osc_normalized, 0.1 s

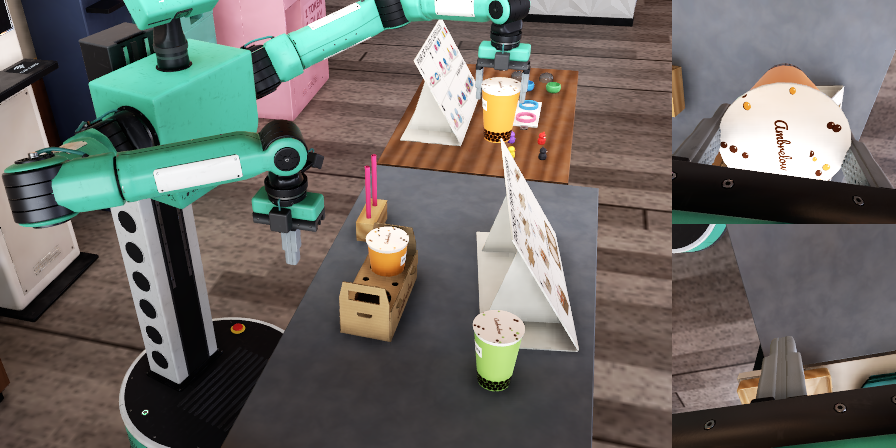R 583 -297 309, -1 0 -100, 97 25 -1, 0. L 657 438 340, -1 -1 -100, 97 24 -1, 89. Base. Camera 1228 -1093 1028, -48 69 -54, 84 54 -5

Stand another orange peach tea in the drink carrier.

[0.000, 0.000, 0.000, 0.000, 0.000, 0.000, 1.00, 0.010, -0.101, 0.110, 0.000, 0.000, 0.000, -0.48, 0.000, 0.000, 0.000]
